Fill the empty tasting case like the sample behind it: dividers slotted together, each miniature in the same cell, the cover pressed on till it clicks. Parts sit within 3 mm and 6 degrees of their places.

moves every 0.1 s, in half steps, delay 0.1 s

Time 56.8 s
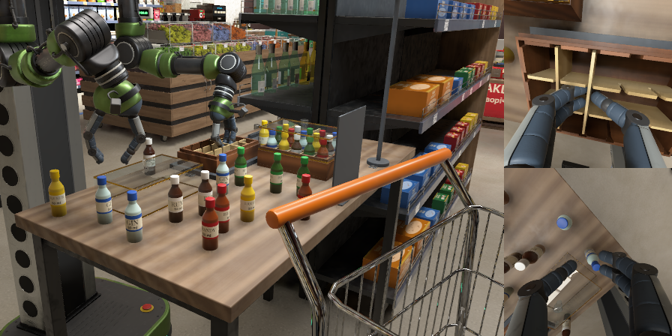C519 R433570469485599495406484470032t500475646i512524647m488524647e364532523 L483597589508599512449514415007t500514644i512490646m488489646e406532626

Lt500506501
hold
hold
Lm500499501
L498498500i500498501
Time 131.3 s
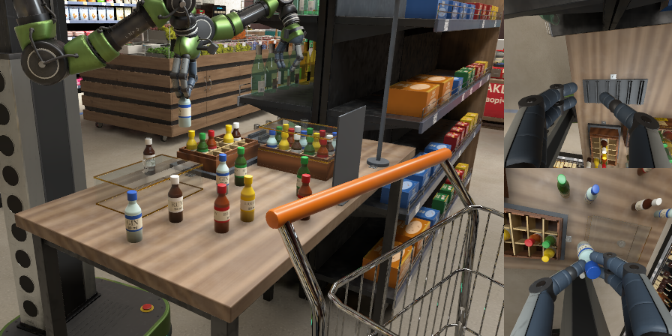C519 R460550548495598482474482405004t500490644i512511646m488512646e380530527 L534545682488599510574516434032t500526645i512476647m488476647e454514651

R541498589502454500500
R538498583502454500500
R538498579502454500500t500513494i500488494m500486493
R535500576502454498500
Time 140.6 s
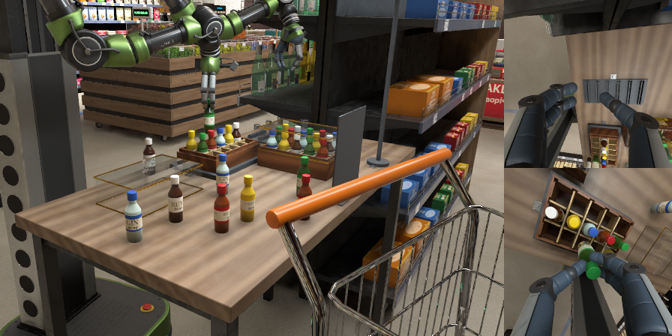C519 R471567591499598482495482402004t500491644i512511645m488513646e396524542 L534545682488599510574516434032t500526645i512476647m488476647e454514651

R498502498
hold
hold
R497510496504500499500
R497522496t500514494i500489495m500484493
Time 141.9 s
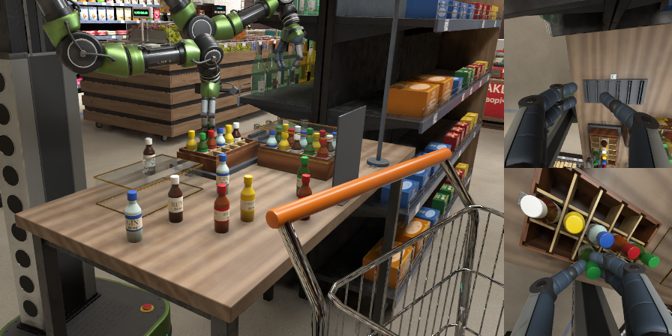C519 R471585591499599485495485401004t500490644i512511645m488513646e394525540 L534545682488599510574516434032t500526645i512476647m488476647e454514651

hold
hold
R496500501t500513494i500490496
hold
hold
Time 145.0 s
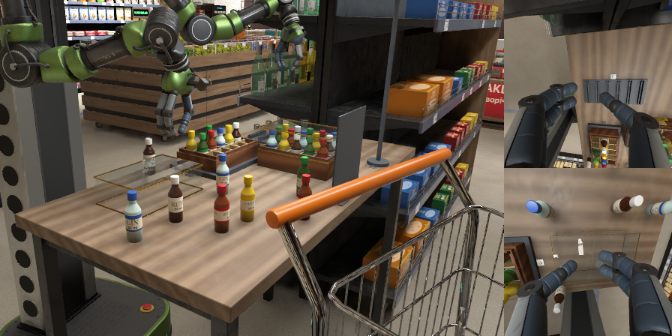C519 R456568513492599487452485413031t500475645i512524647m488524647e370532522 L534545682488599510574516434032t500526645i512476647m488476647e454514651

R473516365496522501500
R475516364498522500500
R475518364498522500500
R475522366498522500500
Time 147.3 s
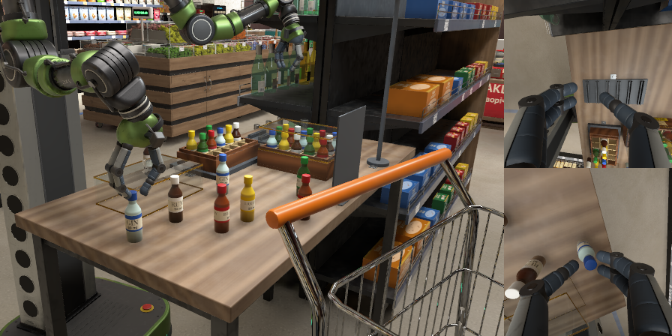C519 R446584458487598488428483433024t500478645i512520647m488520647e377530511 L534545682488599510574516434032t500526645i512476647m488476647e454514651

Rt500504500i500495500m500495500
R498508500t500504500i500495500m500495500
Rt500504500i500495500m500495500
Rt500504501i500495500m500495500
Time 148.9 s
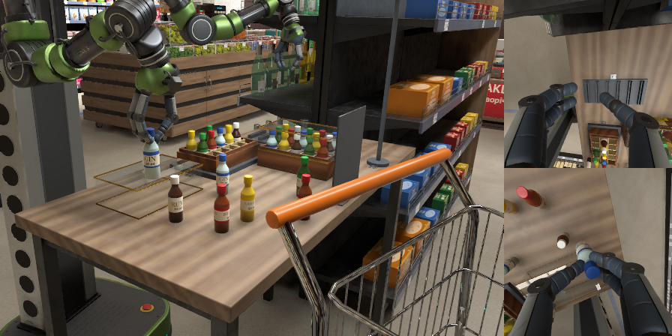C519 R452560478487598488428482433004t500489644i512510646m488510646e377531515 L534545682488599510574516434032t500526645i512476647m488476647e454514651

R537484630
R537490630
R537496630
R537498630
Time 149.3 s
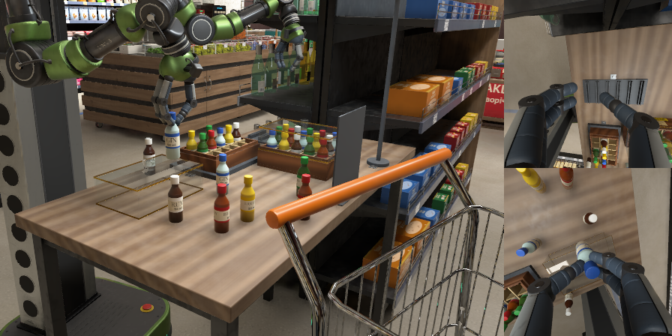C519 R460557502487598487428482434004t500489644i512510646m488510646e377531519 L534545682488599510574516434032t500526645i512476647m488476647e454514651

R537500630
R537498630
R537498630
R539498632
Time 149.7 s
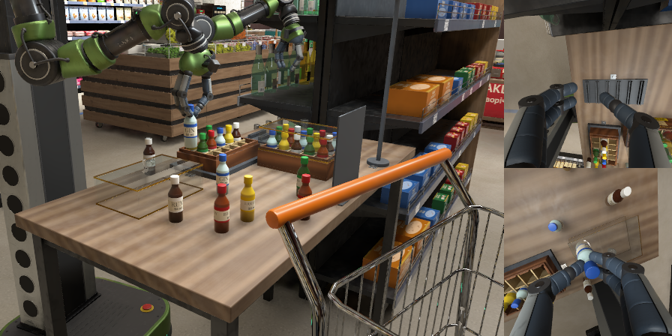C519 R467557525486598487428481434004t500489644i512510646m488510646e380531523 L534545682488599510574516434032t500526645i512476647m488476647e454514651

R537500632
R537504630
R533522621t500513495
R529542607
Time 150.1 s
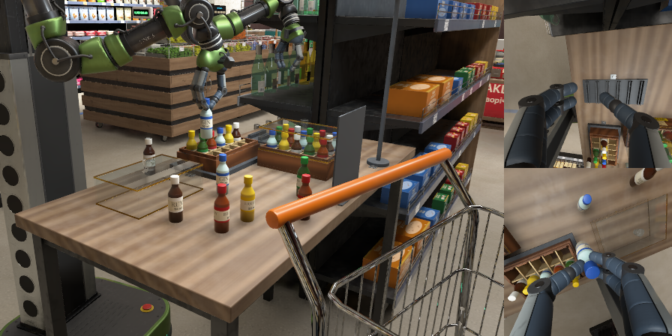C519 R474558549487598487428481434004t500489644i512510646m488510646e387529528 L534545682488599510574516434032t500526645i512476647m488476647e454514651

R520554572
R510554539
R502536512
Rt500512495i500488495m500488495
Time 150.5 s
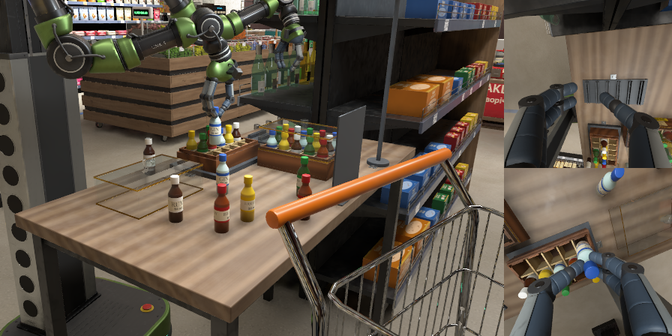C519 R478567561487598487428482434004t500488644i512510646m488510646e391527532 L534545682488599510574516434032t500526645i512476647m488476647e454514651

hold
R498500498
hold
R498500498502500500500
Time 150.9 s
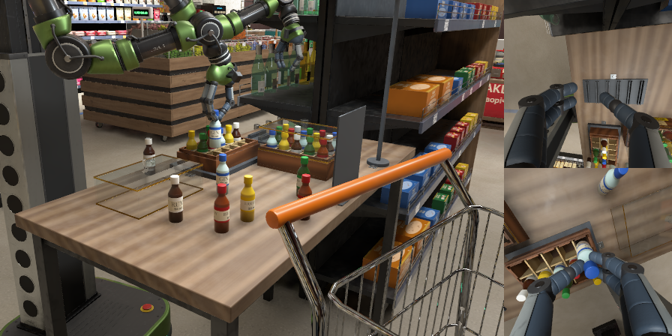C519 R478568561487598488427482434004t500488644i512510646m488510647e391528532 L534545682488599510574516434032t500526645i512476647m488476647e454514651

R493510497
R491522495502502500500
R491534495t500511496i500489495
R495542497
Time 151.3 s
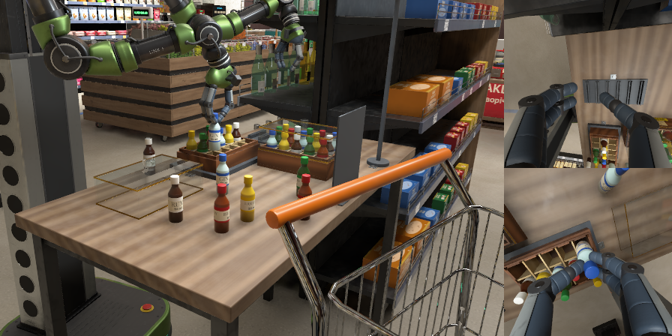C519 R477571561487598489427483434004t500488644i512510646m488510647e390528532 L534545682488599510574516434032t500526645i512476647m488476647e454514651

R498554498m500489495
R498560500
R498556500t500511496
R496546501t500510496
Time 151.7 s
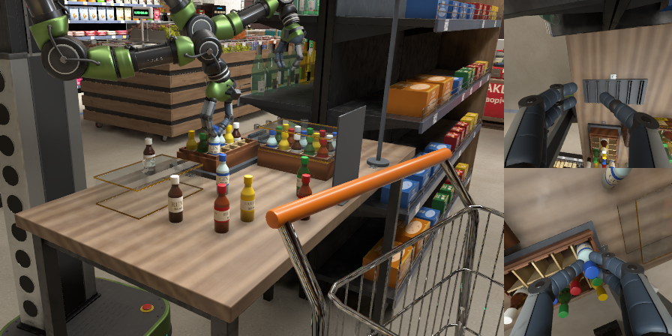C519 R477581561487598489427483434005t500488645i512510646m488510647e389528531 L534545682488599510574516434032t500526645i512476647m488476647e454514651

R496530499
R496518499502500498500
hold
Ri500490496m500490495
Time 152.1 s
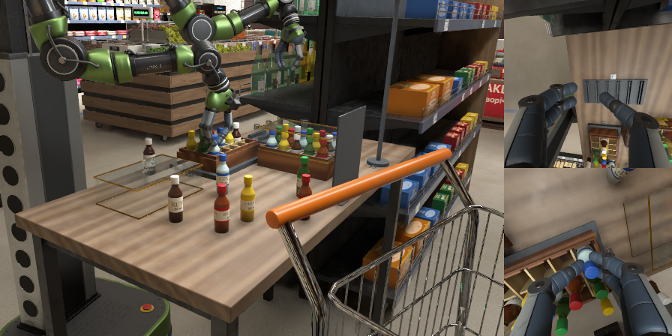C519 R477586561487599489427483434005t500488645i512510646m488510646e388528531 L534545682488599510574516434032t500526645i512476647m488476647e454514651

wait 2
R498502498t500505498i500495498m500495498
R498504498t500499500i500499500m500499500
Rt500498500i500501500m500501500
Rt500497500i500503500m500503500
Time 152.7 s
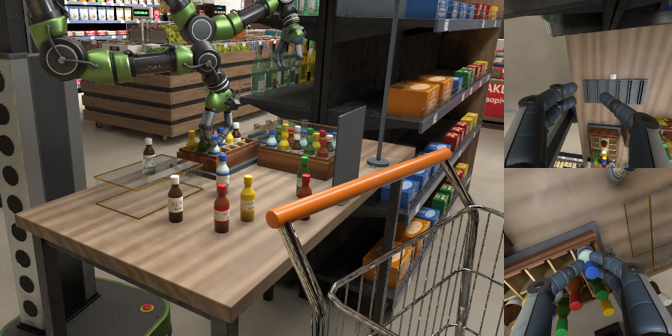C519 R477586561488599489427484434006t500487645i512511647m488511647e388528531 L534545682488599510574516434032t500526645i512476647m488476647e454514651

R498502498t500496501i500504500m500504500
R498496498t500491501i500510500m500510500
R498478498t500487501i500512500m500513500
R498458498t500490500i500509500m500509500
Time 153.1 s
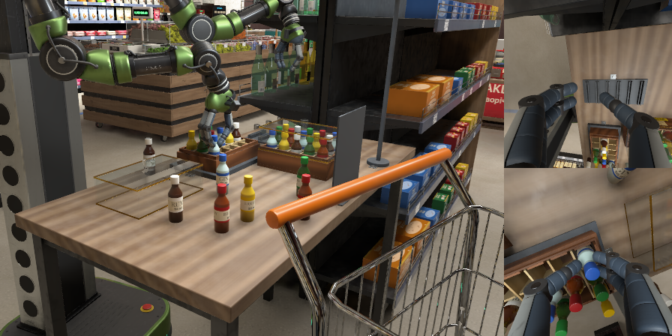C519 R477587561487599489427484434020t500480645i512517647m488518647e388528531 L534545682488599510574516434032t500526645i512476647m488476647e454514651

R497448496t500497500m500504500
R500448488500498500500
R510450460498496500500
R524452426498492500500
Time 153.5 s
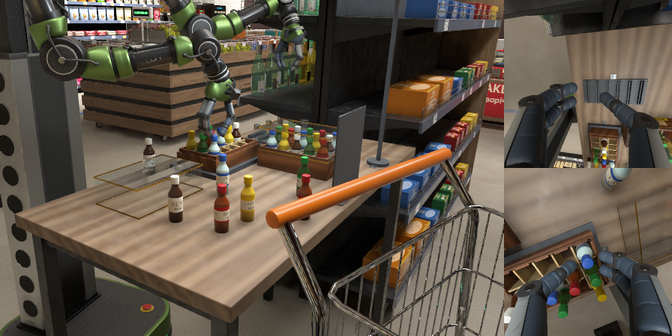C519 R478577559488599489427484433032t500475645i512524647m488524647e389528531 L534545682488599510574516434032t500526645i512476647m488476647e454514651

R532464398500490500500
R536480384500488500500
R537490378500488500500
R539496375498488500500
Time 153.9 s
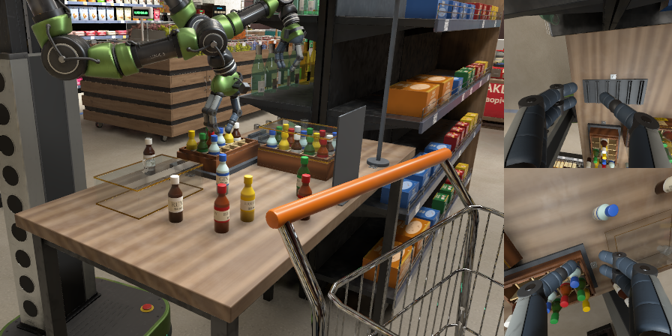C519 R484573542488599489431484429032t500475645i512524647m488524647e392528528 L534545682488599510574516434032t500526645i512476647m488476647e454514651

R539498377498488500500
R539498377498488500500
R537498378498488500500
R537498376498488500500
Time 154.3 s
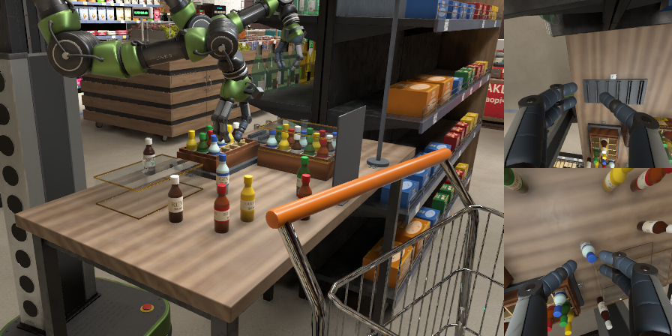C519 R491572520489599487437483424032t500475645i512524647m488524647e399525522 L534545682488599510574516434032t500526645i512476647m488476647e454514651

R537498376498486500500
R539500377500486498500
R538510382500488498500
R533522392500490500500
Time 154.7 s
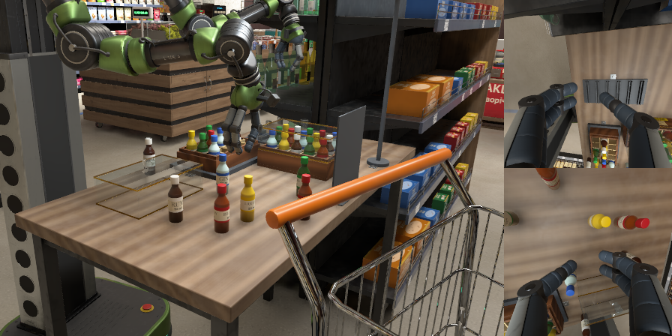C519 R498573499490599486443483419032t500475645i512524647m488524647e408520514 L534545682488599510574516434032t500526645i512476647m488476647e454514651

R523532420498492500500
R512536454
R503526479
hold
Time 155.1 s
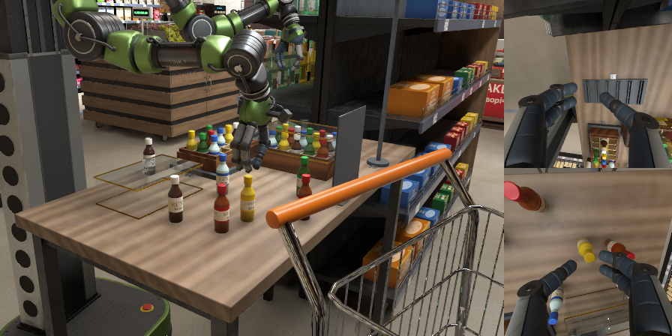C519 R503578485490598485447482417032t500475645i512524647m488524647e416514506 L534545681488599510574516434032t500526645i512476647m488476647e454514651

hold
R496500501
hold
R496504501t500504500i500496500m500496500
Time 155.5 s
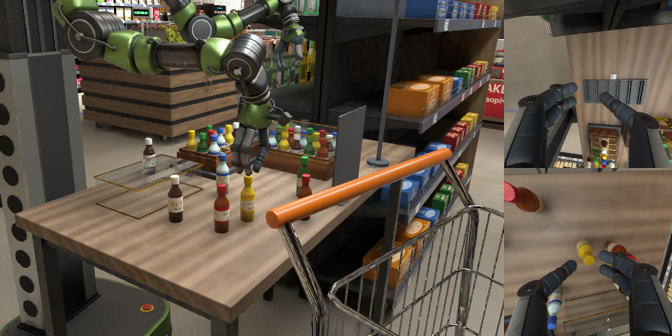C519 R503579485490598485447482417032t500475645i512524647m488524647e417513506 L534545682488599510574516434032t500526645i512476647m488476647e454514651

R496524499t500505500i500495500m500495500
R494544499t500505500i500495500m500495500
R496548499t500505500i500495500m500495500
R496538499t500505500i500495500m500495500
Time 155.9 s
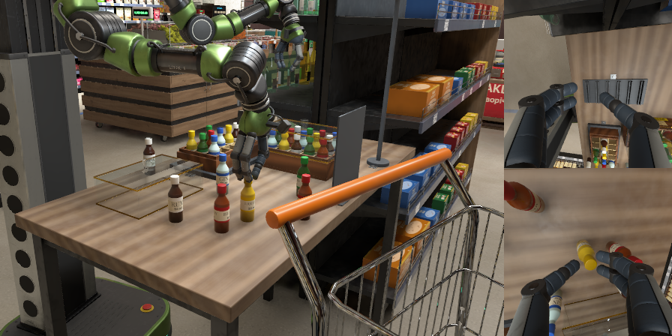C519 R502584485490598485447482417022t500480645i512519647m488519647e417513506 L534545682488599510574516434032t500526645i512476647m488476647e454514651

R498520498t500505500i500495500m500495500
Rt500505500i500495500m500495500
Rt500505500i500495500m500495500
Rt500502499i500498499m500498499
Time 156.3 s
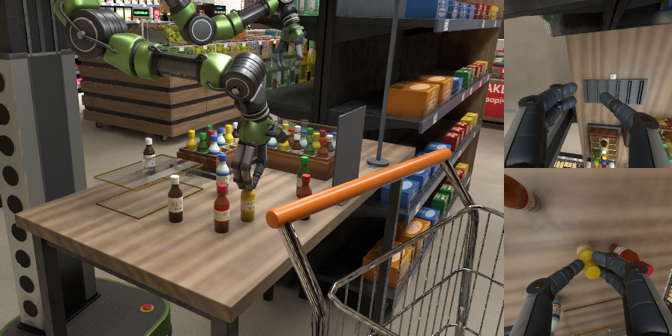C519 R502588485490598485447482417010t500486646i512514647m488514647e418513506 L534545682488599510574516434032t500526645i512476647m488476647e454514651

Rt500508496i500494497m500493497
R496496501t500513493i500490495m500489495
R496480501t500513494
R496458503t500513494i500490496m500488495
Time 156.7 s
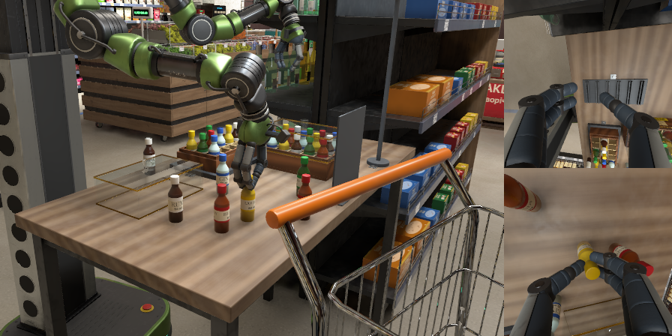C519 R502588485490598485447482417005t500489644i512511645m488512646e418513506 L534545682488599510574516434032t500526645i512476647m488476647e454514651

R494424515t500514494i500489496m500487495
R490400530502500500500t500513494
R484392555t500515493i500488495m500485494
R479400578t500517492i500486494m500484493
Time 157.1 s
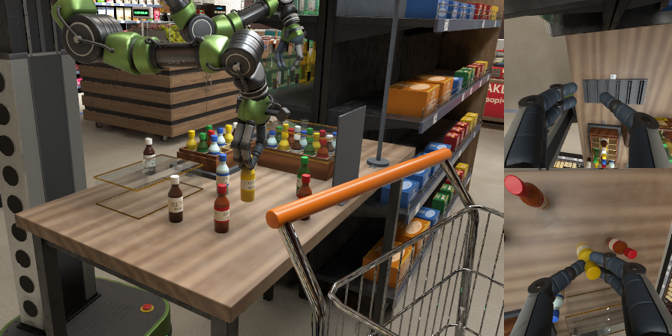C519 R502575489491599485447483417005t500489644i512511646m488512646e415515507 L534545682488599510574516434032t500526645i512476647m488476647e454514651

R472418599t500519490i500485493m500483492
R471432611500500500500t500518491
R468446618
R469458622
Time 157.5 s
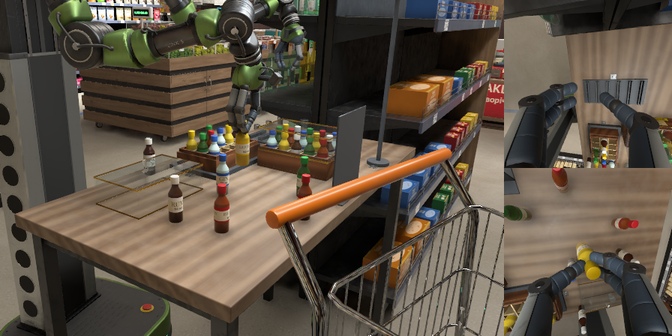C519 R497559509491599485447483417004t500490644i512511646m488512646e409520516 L534545682488599510574516434032t500526645i512476647m488476647e454514651

R467468626
R468476628
R466480628
R468484628
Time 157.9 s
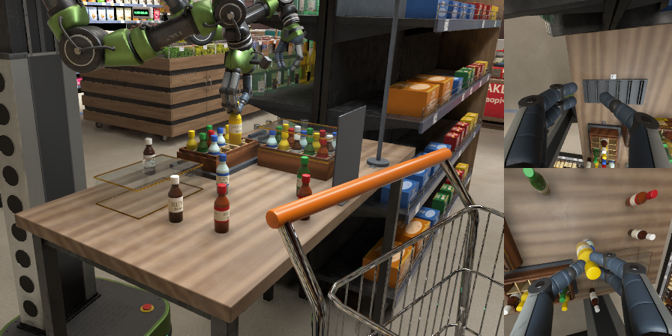C519 R492555529491598485447482417004t500490644i512511646m488512646e405522522 L534545682488599510574516434032t500526645i512476647m488476647e454514651

R468488630
R466494630
R466500630
R467510624
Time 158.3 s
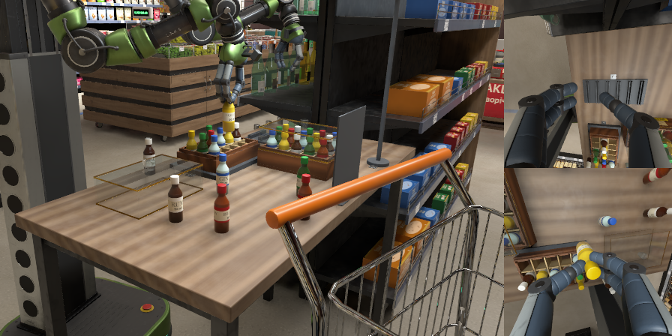C519 R487553552491598485447482417004t500490644i512511646m488512646e402523530 L534545682488599510574516434032t500526645i512476647m488476647e454514651

R474538601
R480566572t500517492
R489576538
R494564515
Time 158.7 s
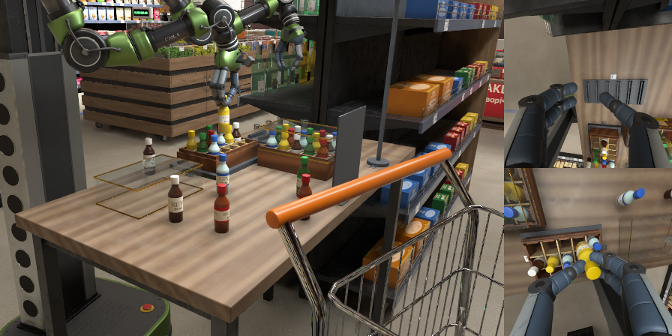C519 R483561569491598485447482417004t500490644i512511646m488512646e400524536 L534545682488599510574516434032t500526645i512476647m488476647e454514651

R496538501
R496516499
hold
hold
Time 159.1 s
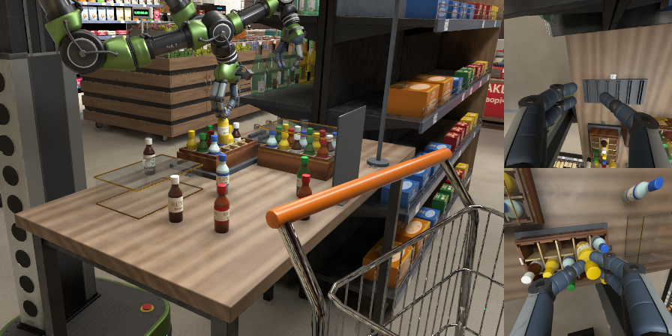C519 R483568570491598485447483417004t500489644i512511646m488512646e398525536 L534545681488599510574516434032t500526645i512476647m488476647e454514651

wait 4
R498496498
hold
hold
R498510498500500502500
R499524496498500502500
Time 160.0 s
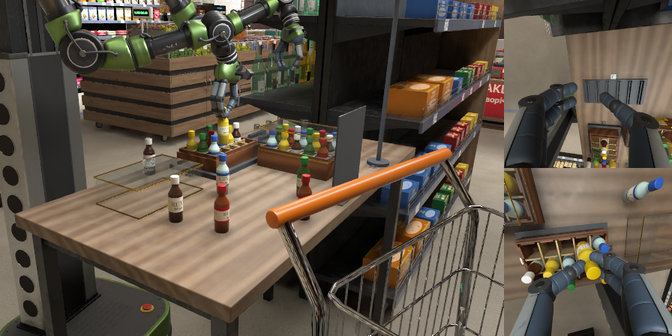C519 R483568570491598485447483417004t500489644i512511646m488512646e398525536 L534545682488599510574516434032t500526645i512476647m488476647e454514651

R499538496
R500544498
R496554499
R496560499
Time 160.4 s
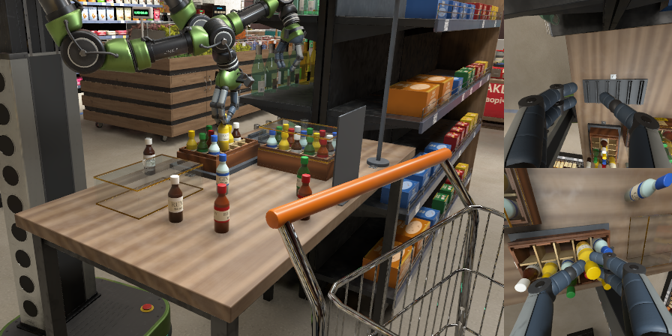C519 R483574570490598484447481417004t500490644i512511646m488512646e398525536 L534545682488599510574516434032t500526645i512476647m488476647e454514651

R496556499t500516493i500486494m500482491
R498544498
R498530500
R498516500
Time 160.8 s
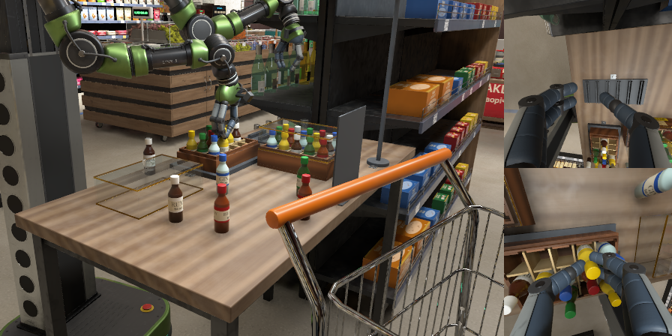C519 R483584570490598484447481417004t500489644i512510646m488512646e397525536 L534545682488599510574516434032t500526645i512476647m488476647e454514651

R498506500t500516493m500483492
R498500498i500487494
Rt500515493
hold
hold
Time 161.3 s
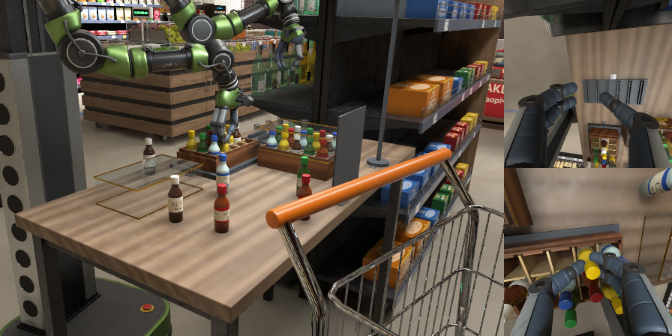C519 R483586570490598485447481417004t500489644i512510646m488512646e397525536 L534545682488599510574516434032t500526645i512476647m488476647e454514651

R498502498t500508497i500494497m500491496
Rt500501500i500499500m500499500
R496504499t500498500i500501500m500501500
R496502499t500497500i500503500m500503500
R496500499t500496500i500504500m500503500
R498494498t500491501i500509500m500508500
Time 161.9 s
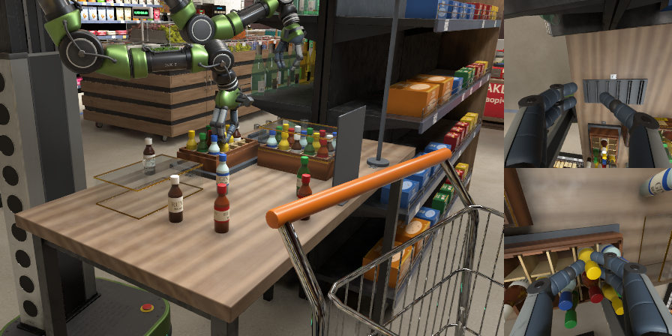C519 R483587570490598485447482417008t500488644i512512646m488514646e397525536 L534545682488599510574516434032t500526645i512476647m488476647e454514651

R498476498t500487501i500511500m500510500
R498458498t500491501i500508500m500507500
R494450499m500504500
R488452498500496500500
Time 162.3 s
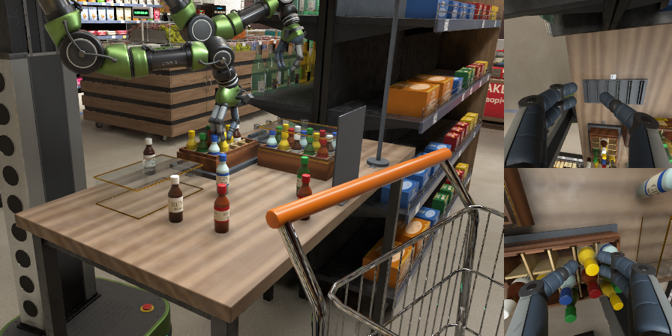C519 R483583570490598485447482417029t500476645i512522646m488523646e397525536 L534545682488599510574516434032t500526645i512476647m488476647e454514651

R464452491500486500500
R437452485500474500500
R414462478500464500500
R404474475500460500500
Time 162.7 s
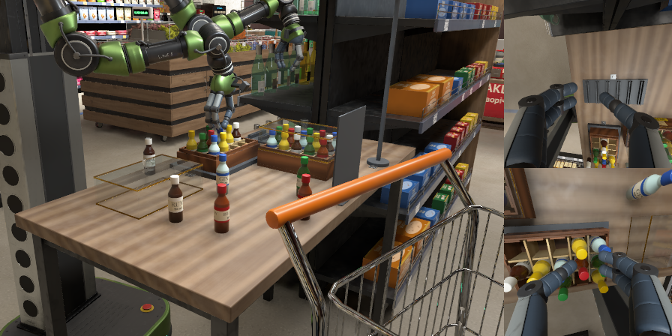C519 R478575569491598484453482413031t500475645i512524646m488524646e393527534 L534545682488599510574516434032t500526645i512476647m488476647e454514651

R399488474500458502500
R399494474500458502500
R400498476500458502500
R402500476500458500500
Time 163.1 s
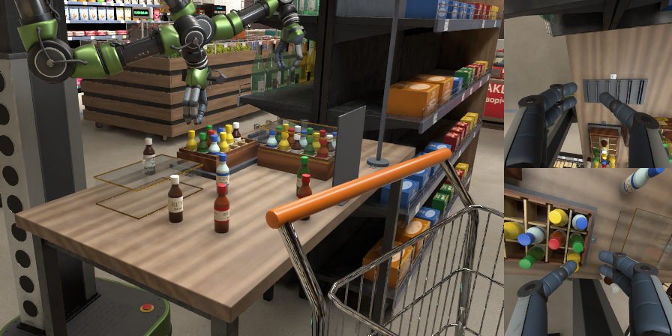C519 R461572565496598483477482404031t500475645i512524646m488524646e379531529 L534545682488599510574516434032t500526645i512476647m488476647e454514651

R402502476500458500500
R401506474500458500500
R401516474500460502500
R410526476500462502500
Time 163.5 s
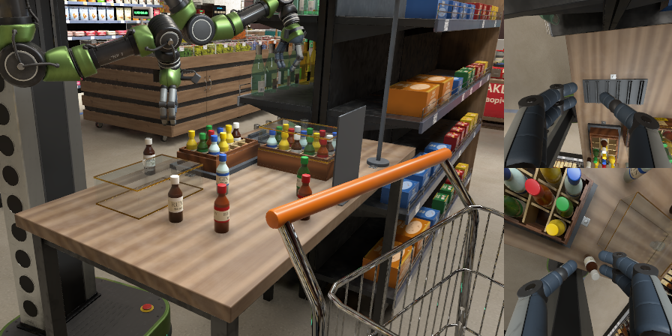C519 R444572560501598482502482402031t500475645i512524646m488524646e364532524 L534545682488599510574516434032t500526645i512476647m488476647e454514651

R433534483500472502500
R460536490500484500500
R483526494
hold
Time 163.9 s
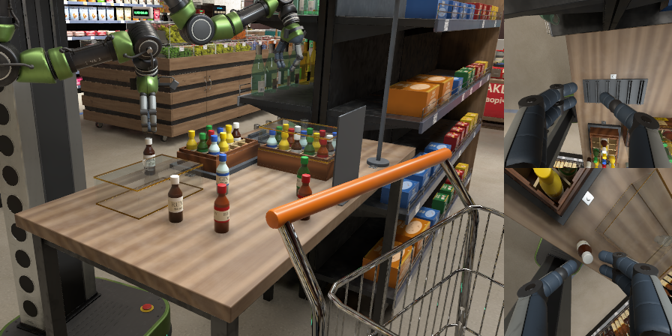C519 R431577557504598483521483404031t500475645i512524646m488524646e353531520 L534545682488599510574516434032t500526645i512476647m488476647e454514651

hold
hold
hold
R496524501t500505500i500496500m500495500
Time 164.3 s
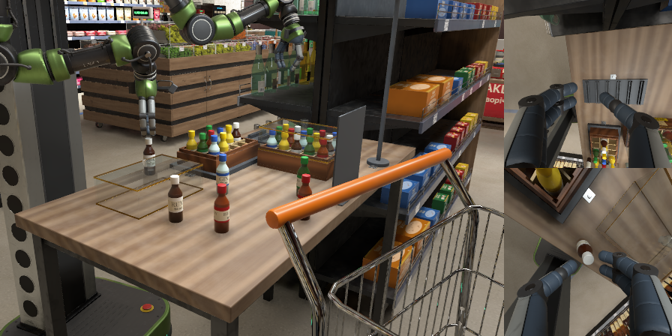C519 R431579557504598483521483404031t500475645i512524646m488524646e352531520 L534545682488599510574516434032t500526645i512476647m488476647e454514651

R498548500
R498554498t500505500
R498540498t500505500i500496500m500495500
R498522498t500505500m500495500
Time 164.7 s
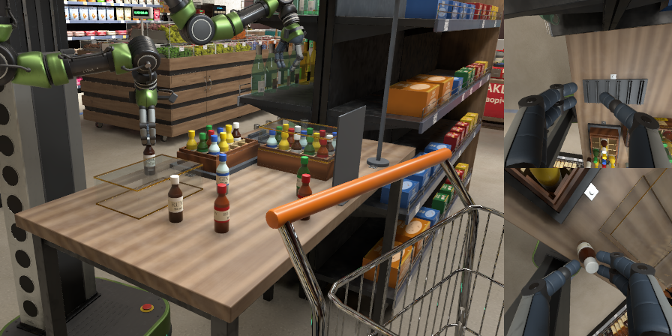C519 R431586557504598483521482404022t500480645i512520646m488519646e352531519 L534545682488599510574516434032t500526645i512476647m488476647e454514651

Rt500505500i500496500m500495500
Rt500505500i500496500m500495500
Rt500505500m500495500
Ri500496501m500495500
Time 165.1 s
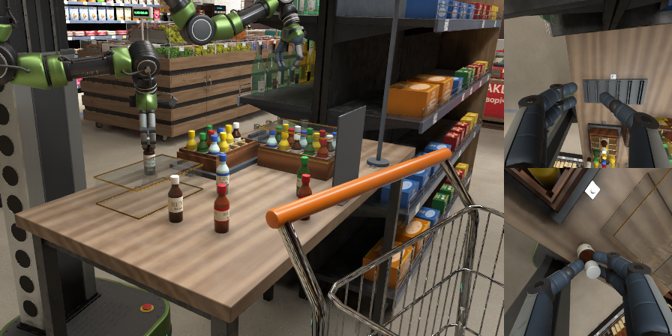C519 R431588557504598483521483404011t500486646i512516646m488514647e351531519 L534545682488599510574516434032t500526645i512476647m488476647e454514651

R498496500t500499500i500496501m500500499
R498482500i500495500m500501499
R498460500t500506497i500497498m500495498
R502426502t500515494i500493496m500488496
